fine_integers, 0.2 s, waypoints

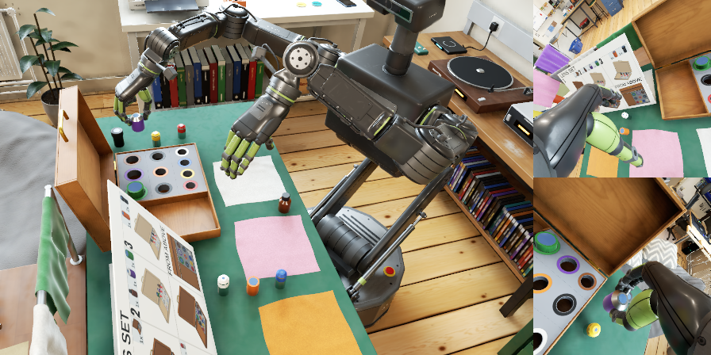R 586 -414 900, -1 1 -100, 97 -23 -1, 29, tips 15 23 124, 23 68 126, 7 67 126, -10 42 56, -22 41 52. L 544 19 1047, 0 0 -100, -100 0 0, 96, tips 15 12 123, 21 -106 124, 4 -106 125, -13 -107 122, -28 -104 102. Base. Camera 991 526 1635, -51 -51 -69, -76 65 8
58629,-41387,90006,-24487,-19471,60,2890,1530,2335,12419,2346,6765,12557,658,6685,12551,-1034,4187,5617,-2163,4119,5155,54417,1889,104676,-22217,22210,48,9600,1503,1196,12309,2112,-10564,12424,395,-10617,12530,-1257,-10691,12154,-2816,-10437,10222,0,0,0

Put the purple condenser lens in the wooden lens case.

63849,-35324,90006,-24453,-19538,17,1446,1628,3758,12117,2249,6051,12397,637,5957,12313,-1054,4206,5575,-2074,4027,5182,54402,1895,104713,-22219,22212,11,9600,1503,1196,12309,2112,-10564,12424,395,-10617,12530,-1257,-10691,12154,-2816,-10437,10222,-2,0,0
